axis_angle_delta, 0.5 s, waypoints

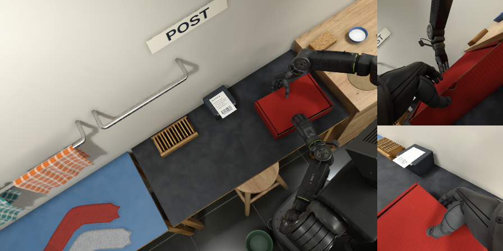R 529 -209 84, -40 51 -76, 90 8 -42, 63, tips 13 2 104, 18 77 106, 3 78 105, -10 78 102, -23 77 91. L 372 -165 82, 58 -22 -78, -73 29 -62, 42, tips 13 -12 104, 18 -67 105, 3 -67 105, -10 -68 102, -23 -69 92. Base. Camera 138 340 1502, 38 -10 -92, -67 -72 -19

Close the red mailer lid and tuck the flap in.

right position: -0.8 0.3 0.0; rotation: 0.48 0.75 0.46 0.1; gripper: 6.2; thumb: 0.0 0.0 0.0; index: 0.0 -0.3 0.0; middle: 0.0 0.0 0.0; ring: 0.0 0.0 0.0; little: 0.0 0.0 0.0
left position: 0.0 0.0 0.0; gripper: 4.2; thumb: 0.0 0.0 0.0; index: 0.0 -0.1 0.0; middle: 0.0 0.1 0.0; ring: 0.0 0.0 0.0; little: 0.0 -0.1 0.0
base: 0.0 0.0 0.0
